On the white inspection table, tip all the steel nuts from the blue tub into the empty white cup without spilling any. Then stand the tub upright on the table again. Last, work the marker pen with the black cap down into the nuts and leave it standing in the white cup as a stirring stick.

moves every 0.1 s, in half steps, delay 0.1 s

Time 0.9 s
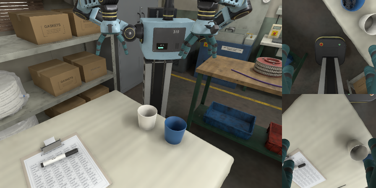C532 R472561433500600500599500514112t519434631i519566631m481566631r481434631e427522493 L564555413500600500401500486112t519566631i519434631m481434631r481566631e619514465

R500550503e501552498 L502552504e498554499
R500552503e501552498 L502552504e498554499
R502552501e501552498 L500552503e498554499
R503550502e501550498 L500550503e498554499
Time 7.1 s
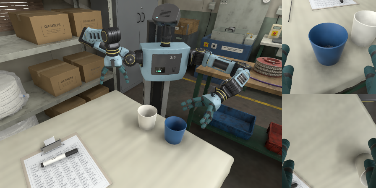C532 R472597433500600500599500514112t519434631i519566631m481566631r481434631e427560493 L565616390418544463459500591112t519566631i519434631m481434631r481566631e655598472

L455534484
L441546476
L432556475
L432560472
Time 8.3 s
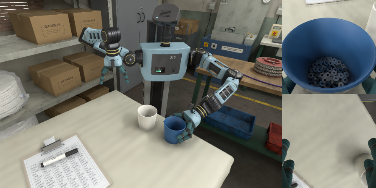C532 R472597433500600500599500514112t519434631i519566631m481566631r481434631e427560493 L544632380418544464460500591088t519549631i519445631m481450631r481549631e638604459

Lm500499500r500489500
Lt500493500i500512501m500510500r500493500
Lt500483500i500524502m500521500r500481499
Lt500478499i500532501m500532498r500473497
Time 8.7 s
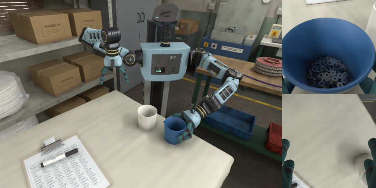C532 R472597433500600500599500514112t519434631i519566631m481566631r481434631e427560493 L544632380418544463459500591087t519548631i519445632m481450631r481545631e638604459

Lr500472497
Li500526501
Lr500472497
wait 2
L500484503
L502468501
L498442499496504495500
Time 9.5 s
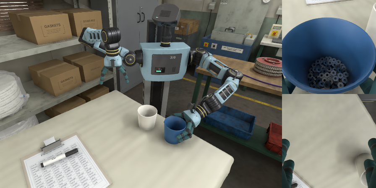C532 R472597433500600500599500514112t519434631i519566631m481566631r481434631e427560493 L544631380418544463459500591082t519547631i519448632m481452631r481544631e638604459

L495428497491508492500
L490434493485514483500
L485450490479520478500
L480466486475524473500
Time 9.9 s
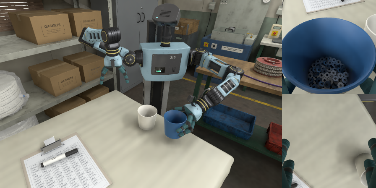C532 R472597433500600500599500514112t519434631i519566631m481566631r481434631e427560493 L542622379419547465464507593082t519547631i519448632m481452631r481544631e637599458

L478474487472524471500
L474476489471524468500
L471476492471524468500
L470476498470524467500
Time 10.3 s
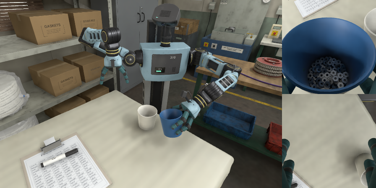C532 R472597433500600500599500514112t519434631i519566631m481566631r481434631e427560493 L539618377423555469481526594082t519547631i519448632m481452631r481544631e630594454

L469474503468520468500
L472472509466514469500
L474472516464510468500
L478474521464506468500
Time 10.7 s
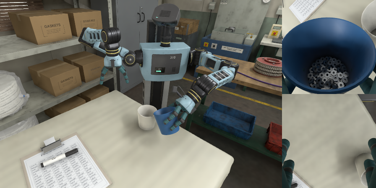C532 R471597433500600500599500514112t519434631i519566631m481566631r481434631e427560493 L534614377430563466497545589082t519547631i519448632m481452631r481544631e624588452

L481474523463504469500
L484476523465502473500e494442508
L488478521470500477500
L491482516477500481500
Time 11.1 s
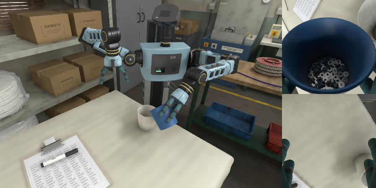C532 R472597433500600500599500514112t519434631i519566631m481566631r481434631e427559493 L530611380440566454508562578082t519547631i519448632m481452631r481544631e623580453

L494488513483500486500
L497492508
hold
L502496504
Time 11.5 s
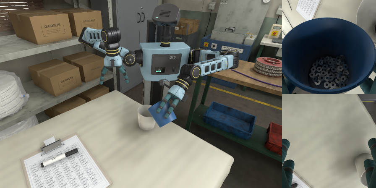C532 R471597433500600500599500514112t519434631i519566631m481566631r481434631e427559493 L529609381446566448513568572082t519547631i519448632m481452631r481544631e622574454

hold
hold
hold
hold
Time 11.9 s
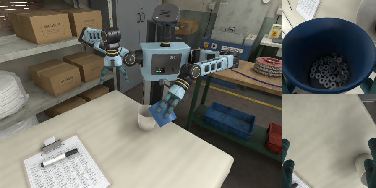C532 R472597433500600500599500514112t519434631i519566631m481566631r481434631e427559493 L529609381446566448513568572082t519547631i519448632m481452631r481544631e622573454

hold
hold
L500498503498500499500
L499496504495500497500
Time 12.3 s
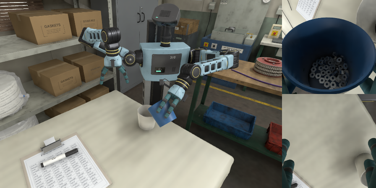C532 R472597433500600500599500514112t519434631i519566631m481566631r481434631e427559493 L529609381446566448513568572082t519547631i519448632m481452631r481544631e622573454

L497494508490500493500
L494490513482500487500
L490486518477500481500
L488482521470500477500
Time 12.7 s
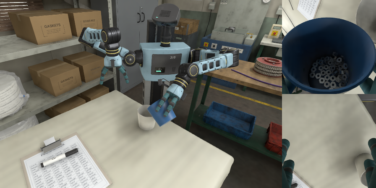C532 R472597433500600500599500514112t519434631i519566631m481566631r481434631e427559493 L529608382449565444516572567082t519547631i519448632m481452631r481544631e622572455

L487480522466500472500
L486482524463500472500
L487484522463500472500
L488488521463500472500t500479498i500529499m500531497r500471496
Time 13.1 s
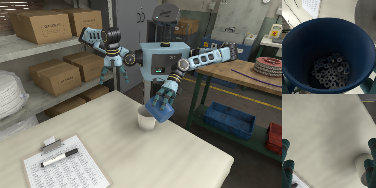C532 R471597433500600500599500514112t519434631i519566631m481566631r481434631e427559493 L526605385458560432528580553082t519547631i519448632m481452631r481544631e618565456

L489490519466500472500
L487492518468500473500
L487492518470500477500
L489494519472500478500
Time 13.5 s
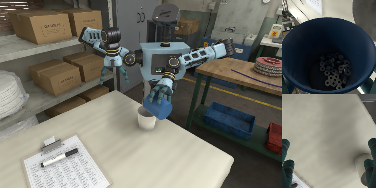C532 R472597433500600500599500514112t519434631i519566631m481566631r481434631e427559493 L524604387467551421541583537082t519547631i519449632m481452631r481545631e614561458

L491494516473500479500
L491496516477500481500
L493496514480500484500
L494498513481500485500
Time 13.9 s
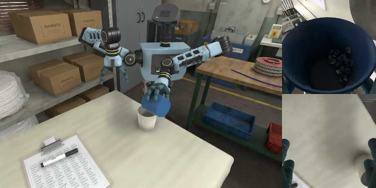C532 R472597433500600500599500514112t519434631i519566631m481566631r481434631e427559493 L523603389472543414550583525082t519547631i519449632m481452631r481545631e609558458

L494498513484500489500
L495498511485500490500
L495498511485500490500
L496498509486500488500
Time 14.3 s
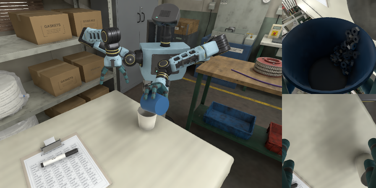C532 R471597433500600500599500514112t519434631i519566631m481566631r481434631e427559493 L522603391475536410556581517082t519547631i519449632m481452631r481545631e606557459

L495498511488500489500
L496498509487500491500
L495498511487500491500
L496498509487500491500
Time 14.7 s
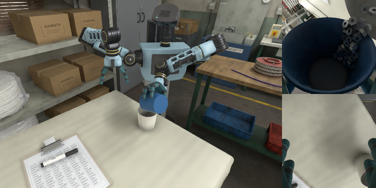C532 R471597433500600500599500514112t519434631i519566631m481566631r481434631e427559493 L521603392477531408561578511082t519547631i519449632m481452631r481545631e603556459

L496498509488500489500
L495498511488500489500
L495496511487500491500
L495496511487500491500
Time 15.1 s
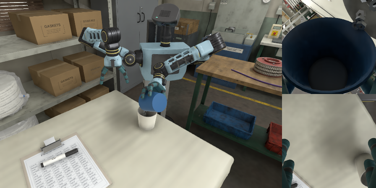C532 R472597433500600500599500514112t519434631i519566631m481566631r481434631e427559493 L520603393478526406566575506082t519547631i519449632m481452631r481545631e600556460

L495496511487500491500
L495496511485500490500
L495498511486500488500
L496498509488500489500
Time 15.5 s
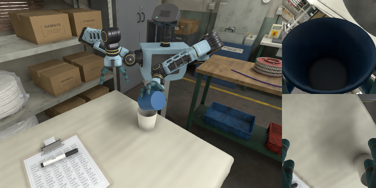C532 R472597433500600500599500514112t519434631i519566631m481566631r481434631e427559493 L519602395480520404570572500082t519547631i519449632m481452631r481545631e597555460

L497498508490500493500
L500498507493498495500
hold
hold
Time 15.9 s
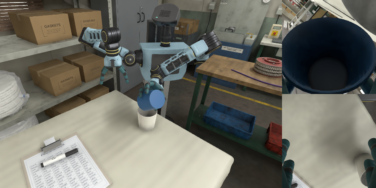C532 R472597433500600500599500514112t519434631i519566631m481566631r481434631e427559493 L518602396481516403573569496082t519547631i519449632m481452631r481545631e594555461

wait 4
L503498502
hold
hold
L503498500503502502500
L505498496509502508500
L510496492517500514500
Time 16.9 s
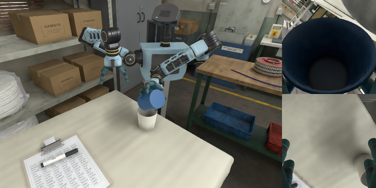C532 R471597433500600500599500514112t519434631i519566631m481566631r481434631e427559493 L518602396481516403573569497082t519547631i519449632m481452631r481545631e594555461

L514496488523500519500
L517494483530500523500
L519496479535502527500
L520494478537502531500
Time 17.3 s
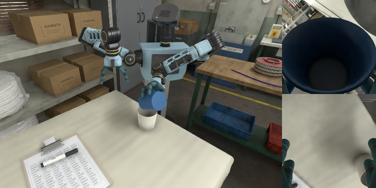C532 R471597433500600500599500514112t519434631i519566631m481566631r481434631e427559493 L520602393479525406566575505082t519547631i519449632m481452631r481545631e599555460

L520496478539502532500
L519498479540500533500
L518498481539500532500
L518500481539500532500
